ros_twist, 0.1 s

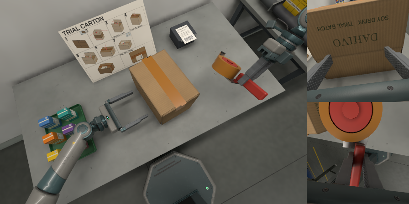R 415 -437 236, -17 59 -79, -29 -80 -53, 22. L 577 -20 115, 7 -97 -24, -100 -7 -1, 128. Base. Camera 349 -12 807, 28 -11 -95, -47 -88 -4

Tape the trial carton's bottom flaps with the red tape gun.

right_twist: {linear: {x: 0.124, y: -0.173, z: -0.131}, angular: {x: -0.52, y: -0.34, z: 0.32}}
right_gripper: {position: 0.000}
left_twist: {linear: {x: 0.000, y: 0.000, z: 0.000}, angular: {x: 0.00, y: 0.00, z: 0.00}}
left_gripper: {position: 0.128}
cmd_vel: {linear: {x: 0.000, y: 0.000}, angular: {z: 0.00}}
